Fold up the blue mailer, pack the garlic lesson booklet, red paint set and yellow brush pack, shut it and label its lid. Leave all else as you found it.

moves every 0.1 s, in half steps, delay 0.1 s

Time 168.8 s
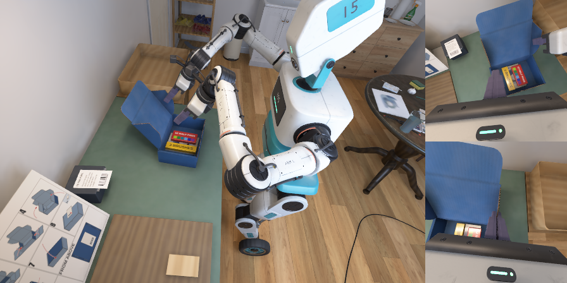C547 R464665459443581508514500599002e540597516 L478643407446582519533500595000e527605322

R526496496504500530500 L467438535510506525500
R524498496504500532500 L465438535508508523500
R524500498504500532500 L459440535508508523500
R524500496504500530500 L448450532508506519500
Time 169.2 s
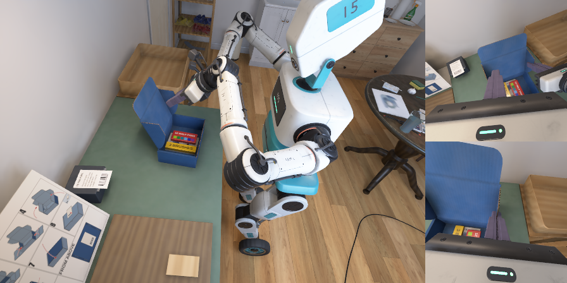C547 R469665458424564511515500599002e541597518 L469629415434570527538500593000e526602325

R524502496504500530500e489506487 L438464527505504514500
R524504496504500532500 L429482519503502508500
R524504496504498530500 L433498511e489504519
R514502497503498518500 L468524504
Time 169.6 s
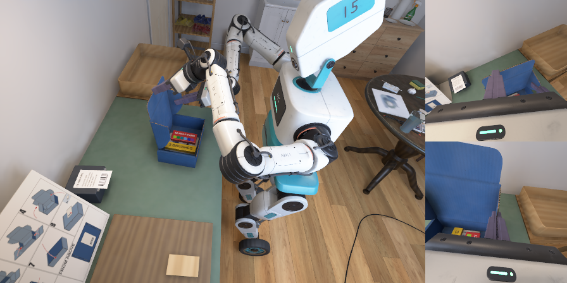C547 R475666457411544513514500599002e538600514 L455625420430565530540500592000e524603331

L512542497
L546538492
L560524491502500502500
L564540491500500502500
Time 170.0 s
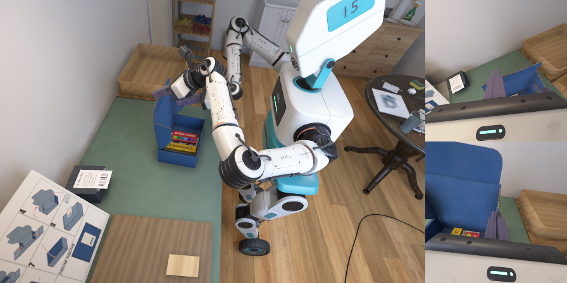C547 R475666457410542513514500599002e537601514 L462630419428562531539500592000e525605326

L559554489500500502500
L546564492502500506500e508524475
L530564494505500512500
L514566497507500515500
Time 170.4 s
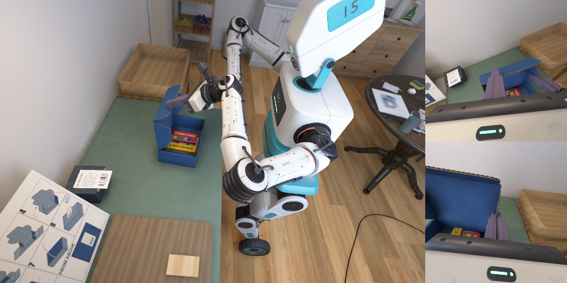C547 R475666457410542513514500599002e537600514 L472640417424556533540500592000e527611320

L502564498507500517500
R500500500 L488560501507500517500
L476552502507500517500
L468542500507500517500
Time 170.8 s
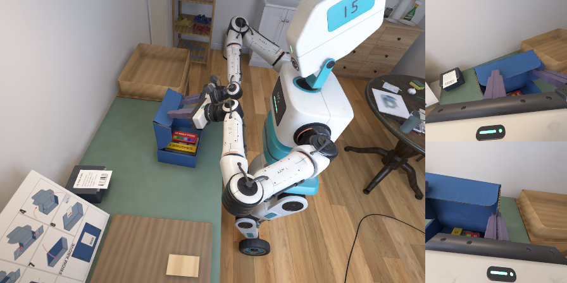C547 R475666457410542513514500599002e537600514 L470651417416542536540500592000e527623318

L470528498505500514500e500526498
Re500498498 L498500496498498494500e498482502
L526472496490498473500
L530450498485500465500
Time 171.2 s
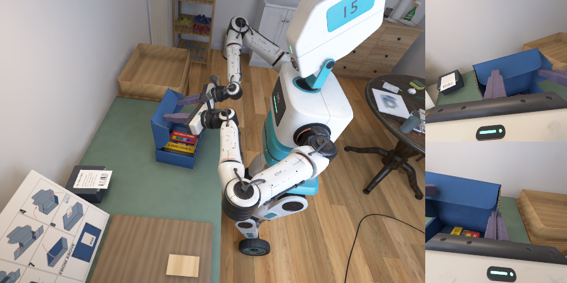C547 R475666457411543513514500599002e537600514 L469651417418544535539500592000e527621318

L516442501485500465500
L496450504495498464500
L483464507505494465500
L469480508514492467500
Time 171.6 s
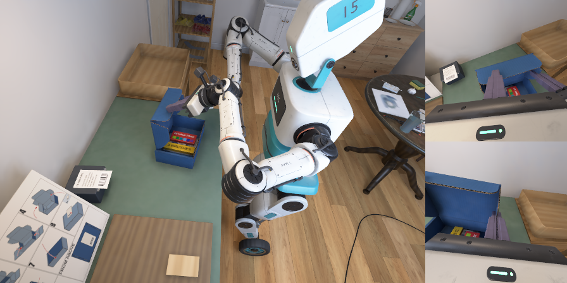C547 R475666457410542513514500599002e537600514 L469641418432566532537493593000e526609323

L461494511520492470500
L459502511522490472500
L459502509522488474500e491506515
L459500509524488474500
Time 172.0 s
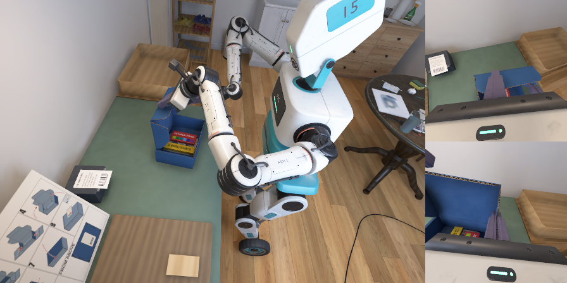C547 R475666457410542513514500599002e537600514 L460640420445574538526472592000e523610327

L459504511522490474500
L463530511518492479500
L469550508515494483500
L482536503507496491500
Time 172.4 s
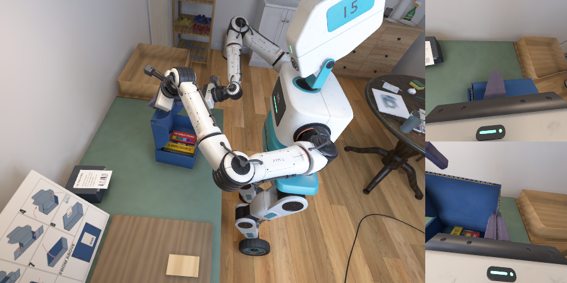C547 R475666457410543513514500599002e537600514 L452646422456577545514456589000e521616331

L494512500
hold
hold
R500500500500500500518 L504508504500506500500
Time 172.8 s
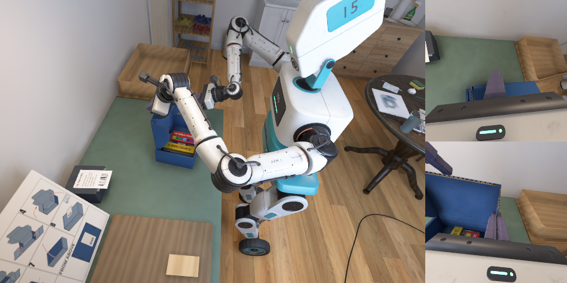C547 R475666457410542513514500599002e537600514 L452648423456577546513455588000e520617331

L511516507502512500500
hold
R508496499 L502504500
R542480499498500498500
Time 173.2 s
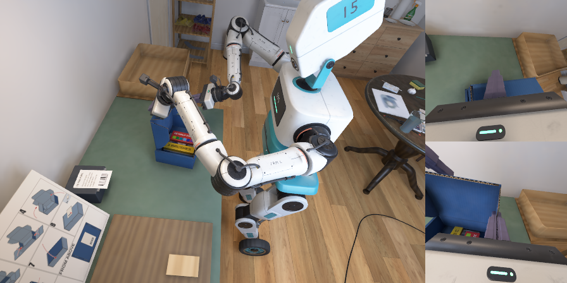C547 R476665457410543513514500599020e538600514 L453650424459577549517454587000e521618330

R576468500495502492500e517472513
R579472510488502481500e535468535
R564482521484502473500
R550490526480502469500
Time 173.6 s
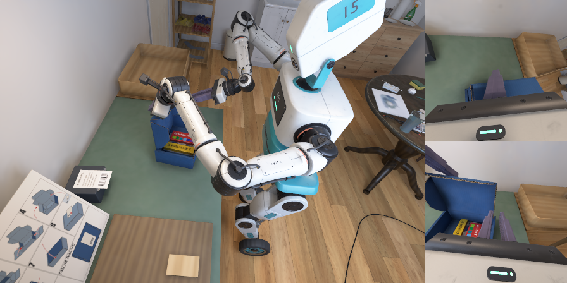C547 R491660459416554509515506599020e545595522 L453650423459577549517454587000e521618330

R544492521479502467500 L504502500
R541494507479500467500 L526502496
R537494491478498470500 L549504490498502500500
R533496465474494472500 L559510489
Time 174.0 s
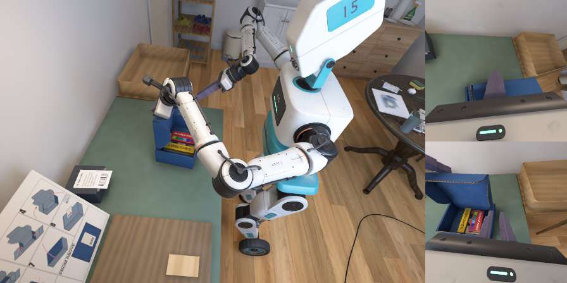C547 R500658460431573499518519597020e556595534 L458650422459577549518455587000e522618327

R530496442472492474500e506500506 L559516487e519500464
R528498426474490476500e491498491 L559520487e519500464
R526498420474490478500e483504487 L555522488
R526498418472490478500e479510488 L551530490
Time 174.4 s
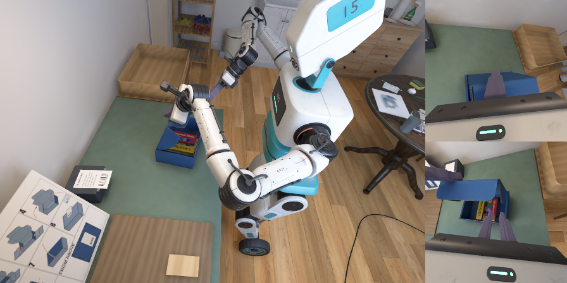C547 R506657445446582479517535592020e555596533 L471654420458577548518455587000e526619319

R526496418470490478500e479514488 L546538492
R528496418470488478500e479516486 L540546493
R526496422472490480500 L532548494
R514498453483494487500 L518532497
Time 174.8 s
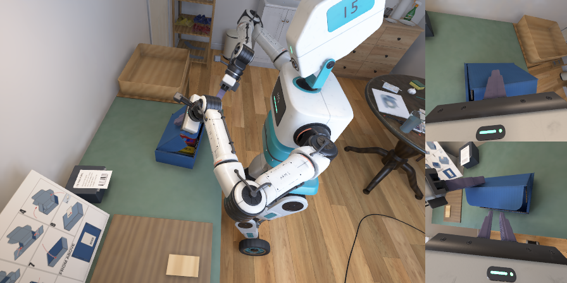C547 R512656427462582458517551584020e550598530 L480663418458577549518455587000e529623314

R505500484
R500500500
hold
hold
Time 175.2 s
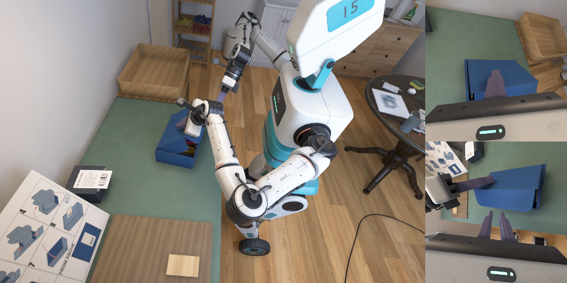C547 R513656425464582455517553583020e549599530 L481665418459577548518455587000e530624314

hold
R480538504500500500480
R460574507 L502500500
R460582507 L508506499
R470572506 L514512497
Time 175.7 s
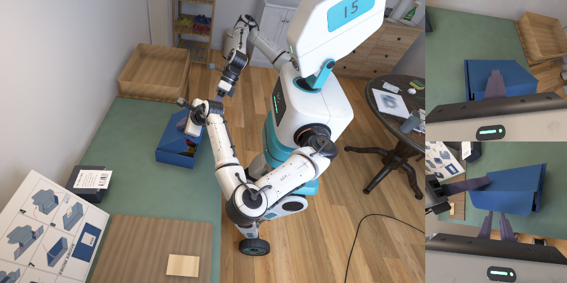C547 R507667426464582455517553583020e546607530 L481665418459577548518455587000e530624314

R476562506e490528499 L520516496
R478552504e492520499 L522520494
R486540503 L522522496
R496530500 L520524496
